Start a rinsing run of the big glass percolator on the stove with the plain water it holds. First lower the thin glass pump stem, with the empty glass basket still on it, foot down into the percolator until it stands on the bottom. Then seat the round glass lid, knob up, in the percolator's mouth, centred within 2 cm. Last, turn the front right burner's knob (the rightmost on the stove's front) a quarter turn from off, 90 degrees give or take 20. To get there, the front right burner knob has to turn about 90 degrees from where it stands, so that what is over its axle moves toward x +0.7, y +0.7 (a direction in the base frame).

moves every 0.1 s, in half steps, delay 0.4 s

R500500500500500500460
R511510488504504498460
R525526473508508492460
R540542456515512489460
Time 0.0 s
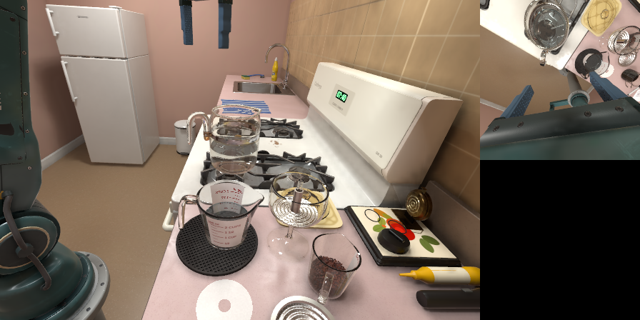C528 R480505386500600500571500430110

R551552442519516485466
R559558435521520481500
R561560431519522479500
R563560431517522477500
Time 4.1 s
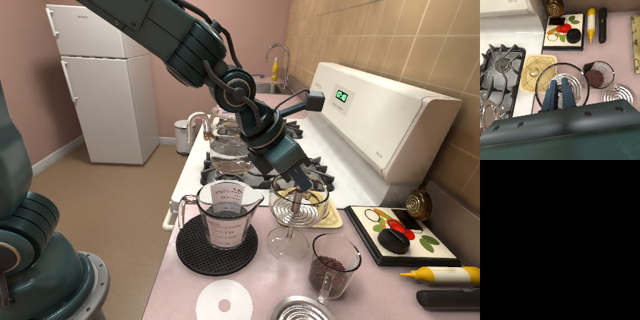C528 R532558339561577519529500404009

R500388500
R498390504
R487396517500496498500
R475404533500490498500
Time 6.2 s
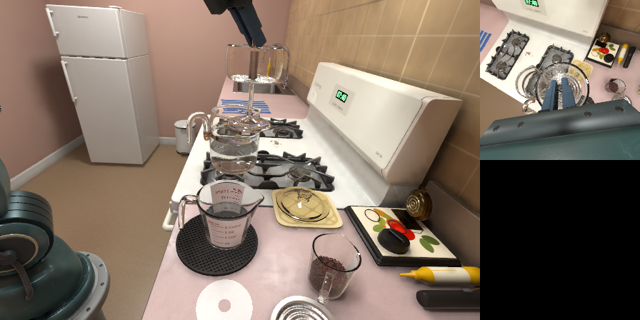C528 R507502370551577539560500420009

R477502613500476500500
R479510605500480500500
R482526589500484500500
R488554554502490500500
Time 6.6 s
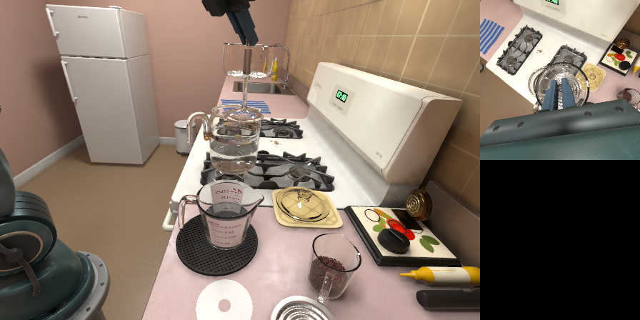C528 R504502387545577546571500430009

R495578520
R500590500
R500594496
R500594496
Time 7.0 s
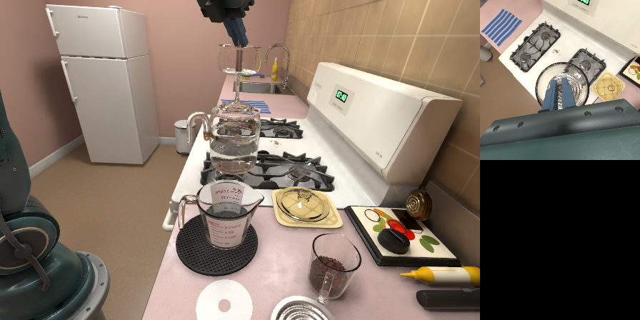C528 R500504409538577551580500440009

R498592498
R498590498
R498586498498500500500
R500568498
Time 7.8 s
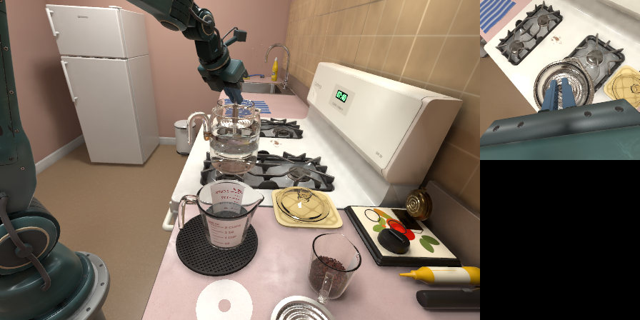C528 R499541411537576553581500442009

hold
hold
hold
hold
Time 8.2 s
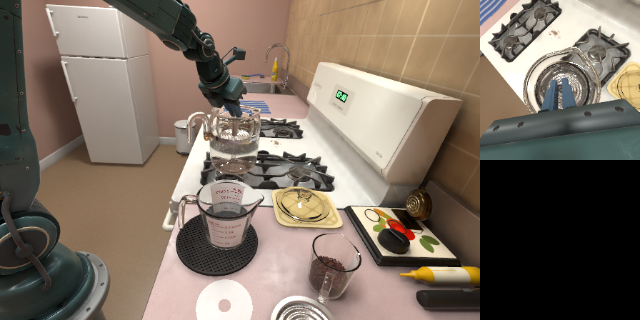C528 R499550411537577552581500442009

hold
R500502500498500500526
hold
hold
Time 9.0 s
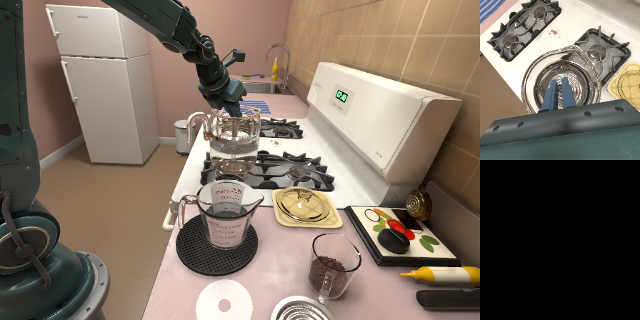C528 R499550411538577552581500442009

hold
R500470502
R502442500500500500530
R514424491500504502500
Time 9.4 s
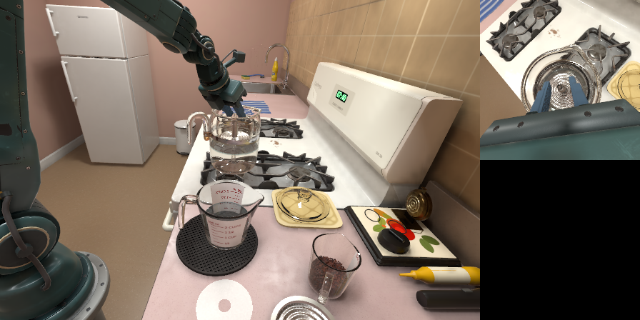C528 R499550411537577552581500442035

R531426475498508504500
R552454452496516504500
R569494435492522506500
R579514427492524508500
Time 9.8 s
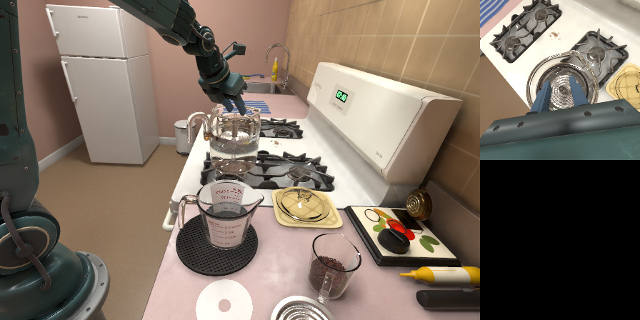C528 R499544411538577552581500442035

R579522425492524508500
R573534425492524508500
R569544425492524508500
R559558429492522508500
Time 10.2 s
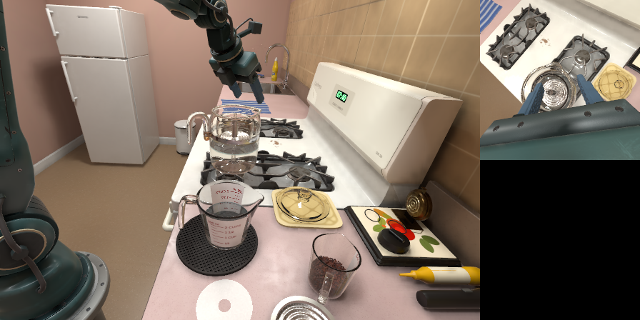C528 R509535402540580546575500434065

R551568432494520508500
R543578436494518510500
R537580440494516510500
R530580445494514508500
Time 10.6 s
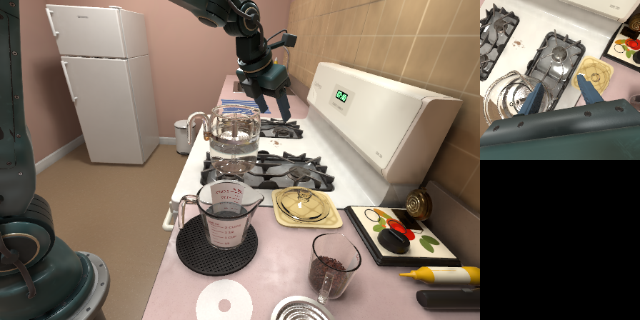C528 R525542387542584534563500422065

R526572451496512506500
R522558461496510506500
R515540473498508504500
R509522484
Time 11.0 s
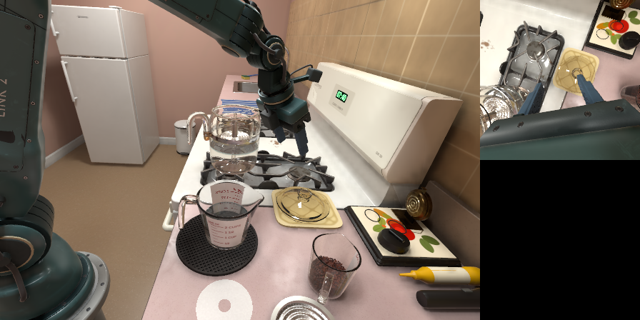C528 R534557373540588525552500415065

hold
hold
hold
R508520504
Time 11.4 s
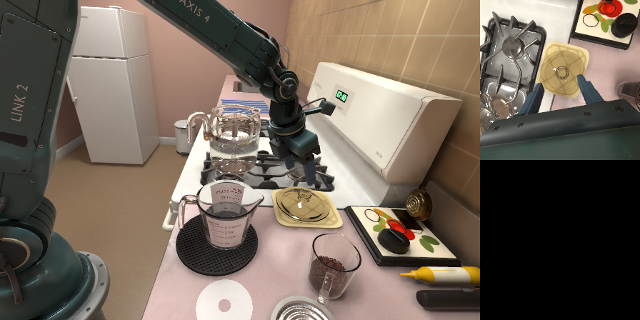C528 R539570365538591520545500411065

R516540509
R522554511
R523554513
R520550511
R516538509
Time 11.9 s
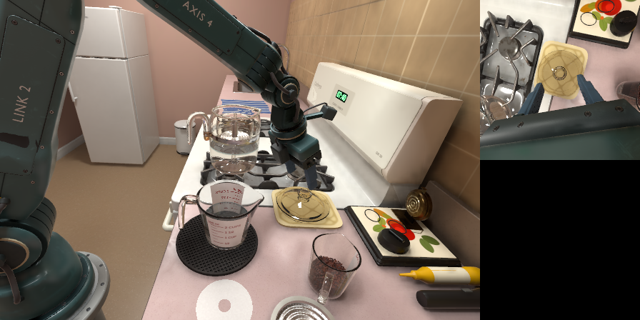C528 R539572364538591519545500411065

R510522504
hold
hold
R498500500500500500463
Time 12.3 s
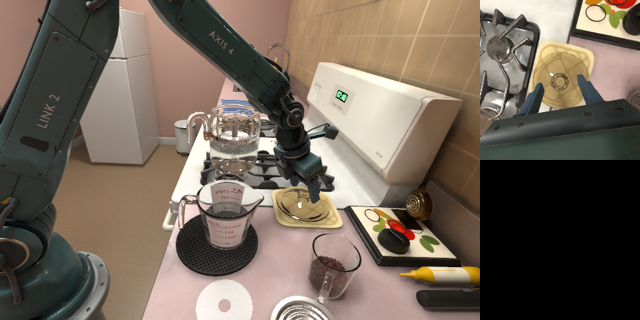C528 R544583367538591519545500411065

hold
hold
hold
hold
hold
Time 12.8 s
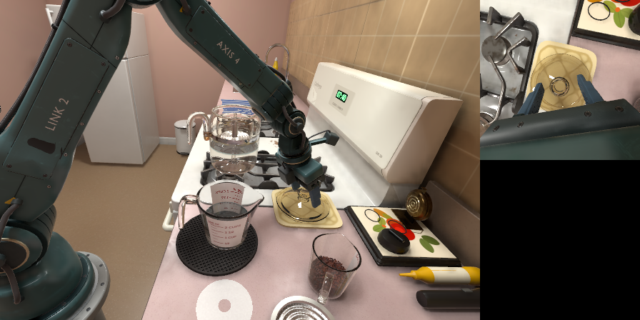C528 R545586367538591519545500411065

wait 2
R500470500
R500438500
R502408500
R500396502
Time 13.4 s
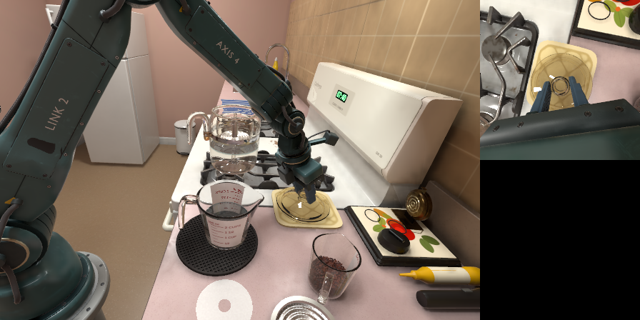C528 R545586367538591519545500411035

R494390508500498500500
R483392515500496500500
R473398527500492500500
R462404536500488500500
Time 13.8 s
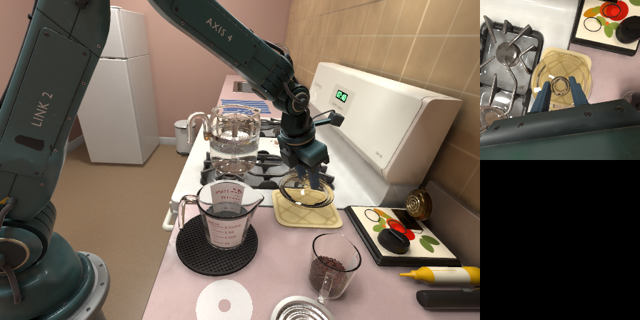C528 R545572367538591519545500411035

R452412546500486500500
R446420552500484500500
R444428554500484500500
R448434550500484500500
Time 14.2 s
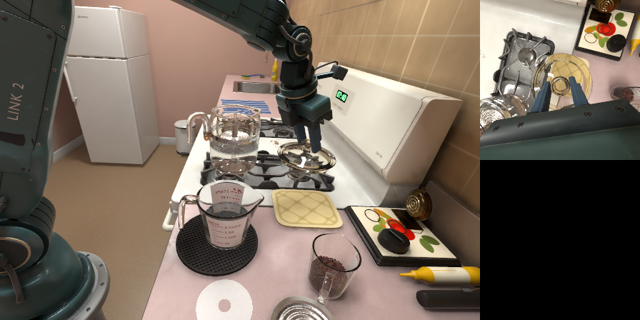C528 R541550371537591521549500413035

R458448538500488500500
R471464527502490500500
R485482515
R496494506500498500500
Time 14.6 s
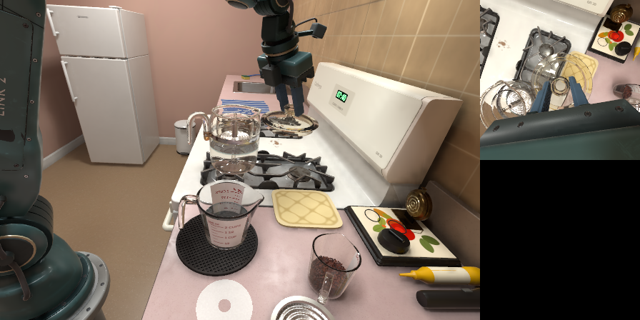C528 R529534382534591524558500419035

hold
hold
hold
R479498517500494500500
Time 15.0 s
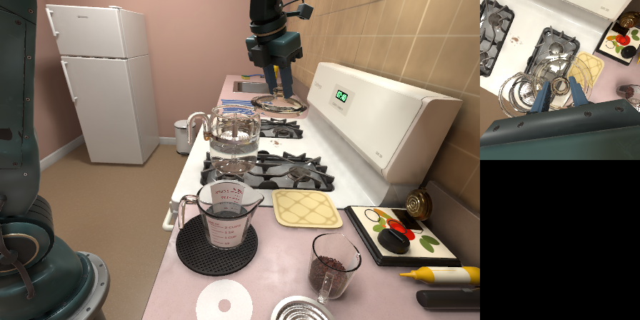C528 R524527387533591527563500422035

R458500538500488500500
R437500557500482500500
R427500567498478500500
R425498569498476500500
R427500567500476500500
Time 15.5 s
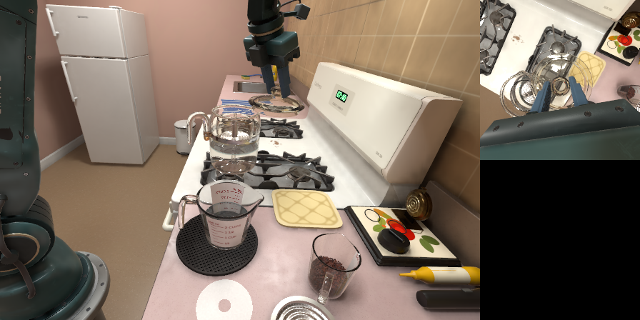C528 R522527389532591527565500424035

R440504553500482502500
R452510542500486502500
R473518527500492500500
R487528513500496500500
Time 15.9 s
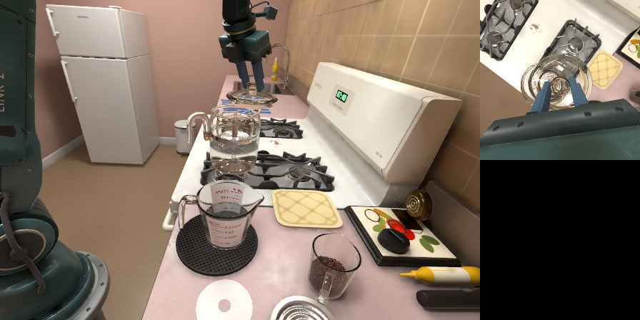C528 R507528403528591531576499435035

R496532504500498500500
R498532500
R500530500
R500528500
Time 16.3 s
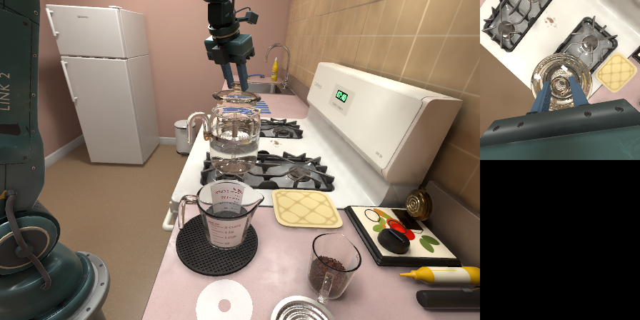C528 R499531411525591533581499442035

R500518498
hold
hold
hold
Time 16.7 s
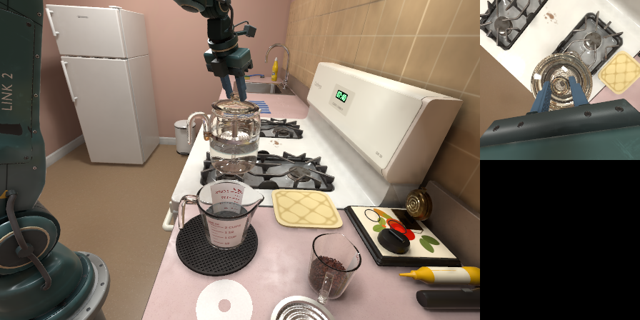C528 R499538411524591533582499442035

R500500500500500500525
hold
hold
hold
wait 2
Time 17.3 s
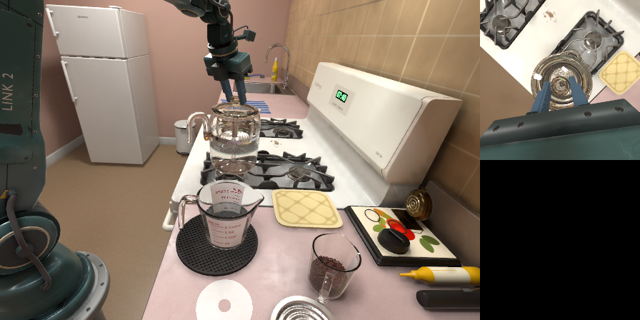C528 R499539411525591533582499442035

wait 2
R487480483
R469462467500502500480
R440466461502510500500
R416488462502520500500
R403510464502526500500
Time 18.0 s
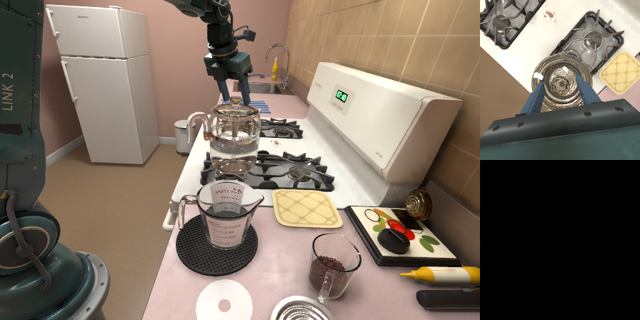C528 R499539411525591533582499442060

R403526464502530498500
R409544466502532498500
R417558466502532498500
R427572471502530496500
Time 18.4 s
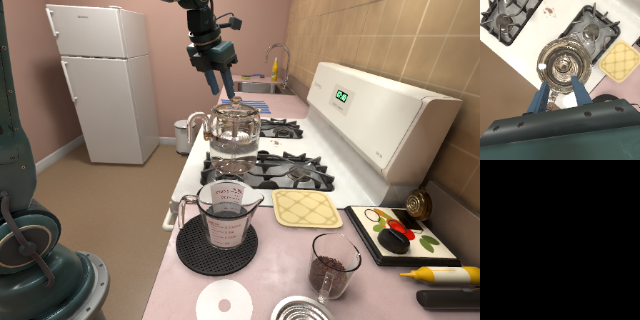C528 R487534404527591532577500436040

R435580475502530494500
R443588479502530494500
R449594484502528494500
R455600486502528494500
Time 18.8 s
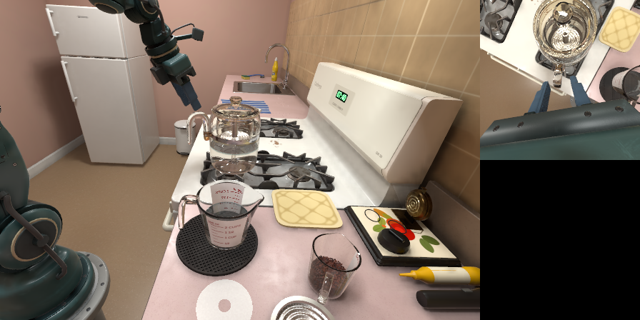C528 R468542396535590527561500421040

R460600488502528494500
R468602489502528492500
R472606491502528492500
R476606491502528494500
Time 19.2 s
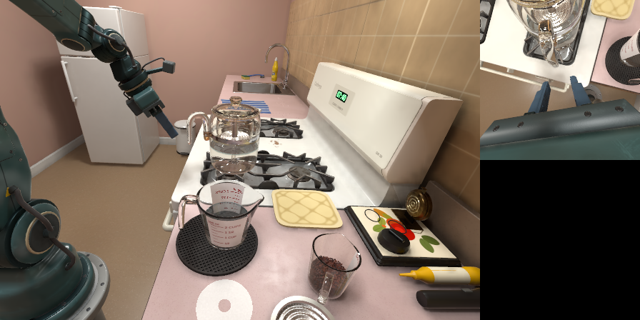C528 R456560392544587520543499410040

R480606491502528494500
R486602489502526492500
R490594490502522492500
R492574492502518494500
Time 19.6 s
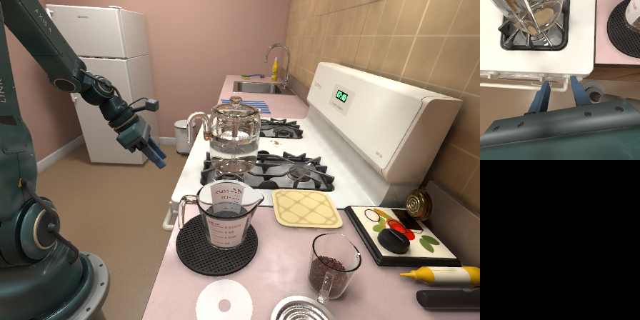C528 R449581390553584511523498403040

R496552492502512498500
R498528496
R500510498500502500500
hold
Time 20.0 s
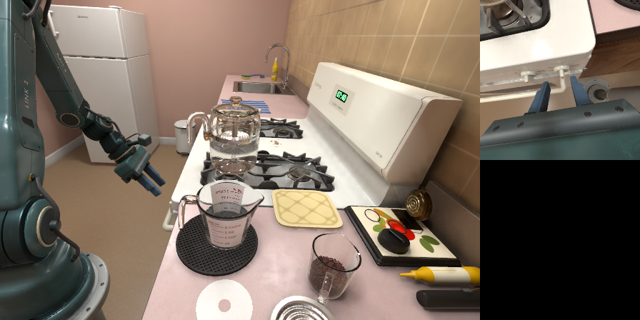C528 R446603388559581502505499400040

hold
hold
R510510500500498494500
R524520503501498486500
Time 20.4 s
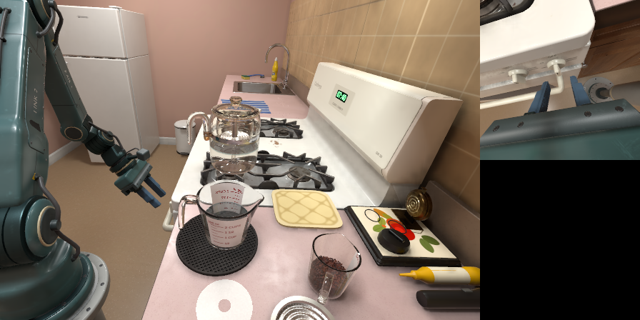C528 R445610387560580499499500400040

R532528501501500482500
R532528501501500482500
R528524501501500484500
R520518501499500488500
R512510501
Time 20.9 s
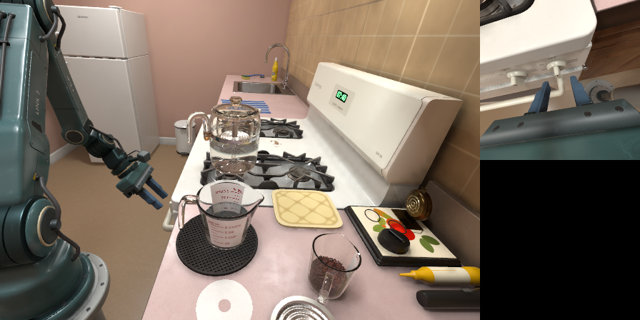C528 R448612387564577500500500400040

R504504500500500498500
hold
R500500500500500500468
hold
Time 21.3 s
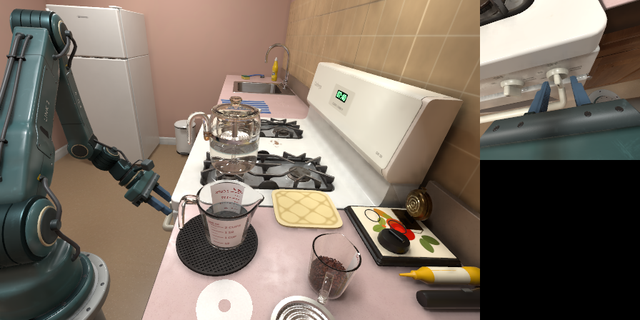C528 R453617387572570500499500400040

hold
hold
hold
hold
hold
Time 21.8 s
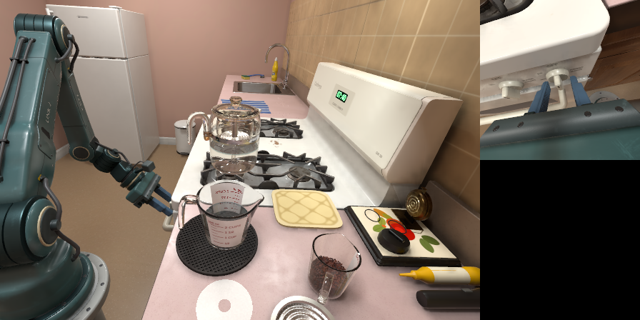C528 R454617387572569499499500400040

hold
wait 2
R500500498490500498500
R500500496478500495500
R500500496466500493500
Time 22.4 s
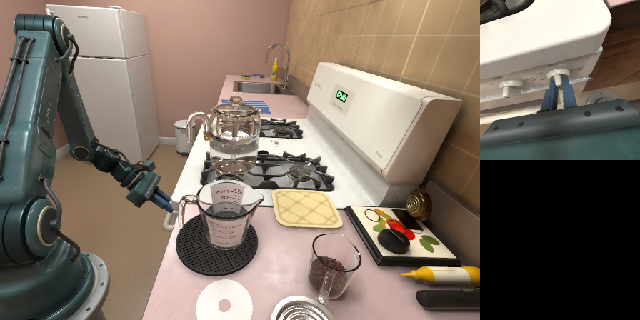C528 R454617387572569500500500400011

R500500496462498492500
R500500496460498492500
R500500496460498492500
R500500496460498492500
R502500496460498492500
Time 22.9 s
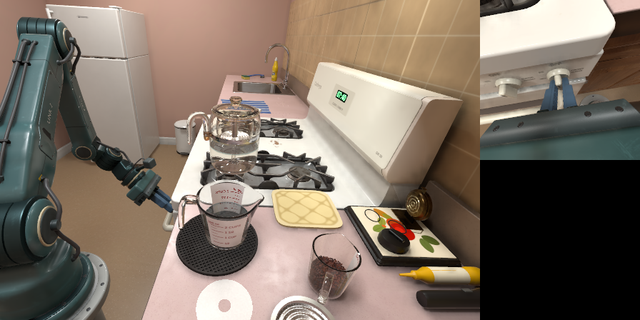C528 R454617387574567491500487401011

R502498496458498492500
R502498496460500494500
R502498496460500494500
R502498496460500494500
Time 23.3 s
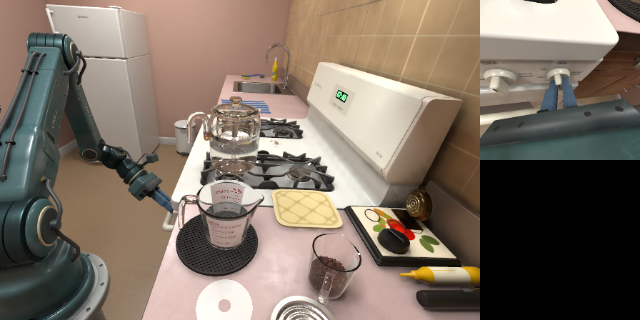C528 R454617387577559475500460408011

R502498496460500494500
R502498496460498498500
R502498496460496502500
R500498496462494504500
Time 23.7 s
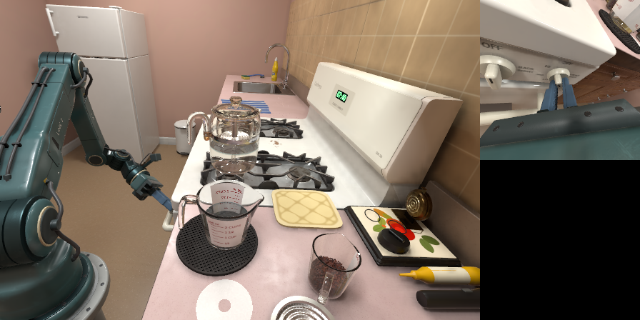C528 R454617387579547460500436423011

R500498496462492510500
R500498496463490514500
R500500498465490518500
R500500498465490520500
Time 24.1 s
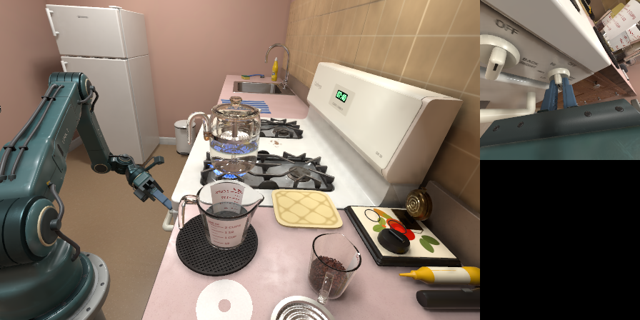C528 R454617387580534450501417445011

R500500498465490520504
R500500498467488523500
R498500498469490521500
R498500500473492517500
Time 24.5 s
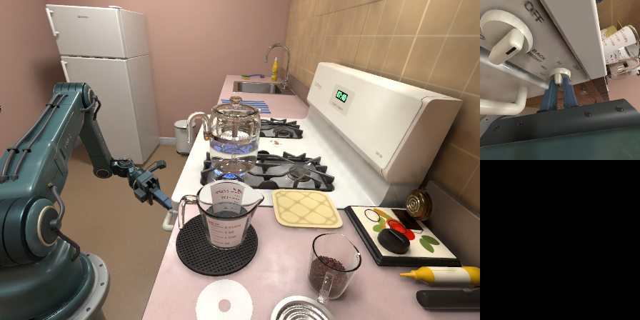C528 R454617386580528447511406468013

R500502500483496511500
R500502500494498508490
hold
hold
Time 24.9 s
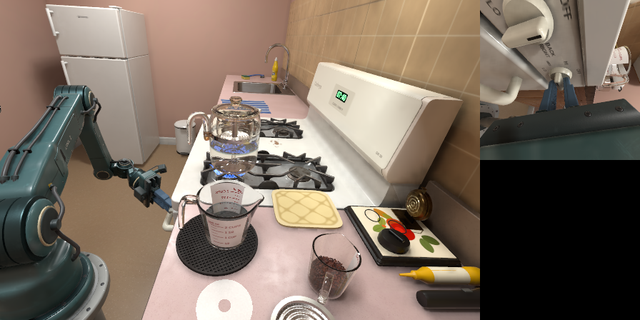C528 R454616386581525447524403491015

hold
hold
hold
R500502500500498506525
